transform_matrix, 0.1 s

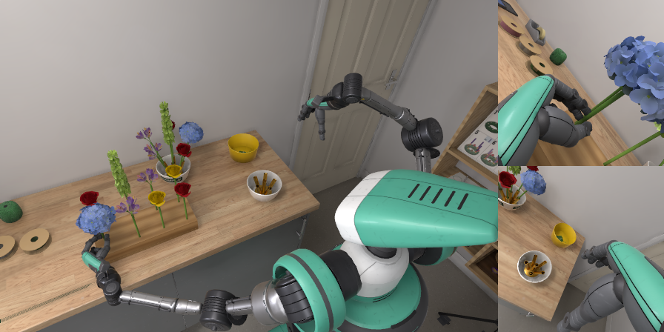R 437 -98 487, 0 0 -100, 100 0 0, 96, tips 15 -12 123, 21 106 124, 4 106 125, -13 107 122, -28 104 102. L 573 631 139, 87 -49 -10, -49 -87 -5, 7, tips 15 -35 124, 24 -56 126, 7 -57 125, -10 -40 66, -21 -39 60. Base. Camera -185 508 1091, 62 -37 -69, -47 -88 5
right matrix: -0.001 1.000 -0.001 0.437 1.000 0.001 0.000 -0.098 0.000 -0.001 -1.000 0.487; gripper: 0.096; thumb: 0.015 -0.012 0.123; index: 0.021 0.106 0.124; middle: 0.004 0.106 0.125; ring: -0.013 0.107 0.122; little: -0.028 0.104 0.102
left matrix: 0.061 -0.491 0.869 0.573 -0.087 -0.870 -0.486 0.631 0.994 -0.045 -0.096 0.139; gripper: 0.007; thumb: 0.015 -0.035 0.124; index: 0.024 -0.056 0.126; middle: 0.007 -0.057 0.125; ring: -0.010 -0.040 0.066; little: -0.021 -0.039 0.060
base: 0.000 0.000 0.000

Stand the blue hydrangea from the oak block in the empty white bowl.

right matrix: 0.000 1.000 -0.001 0.437 1.000 0.000 0.001 -0.098 0.001 -0.001 -1.000 0.487
left matrix: 0.061 -0.492 0.869 0.573 -0.086 -0.870 -0.486 0.631 0.994 -0.045 -0.095 0.139; gripper: 0.000; thumb: 0.015 -0.038 0.124; index: 0.024 -0.056 0.125; middle: 0.007 -0.052 0.125; ring: -0.010 -0.040 0.065
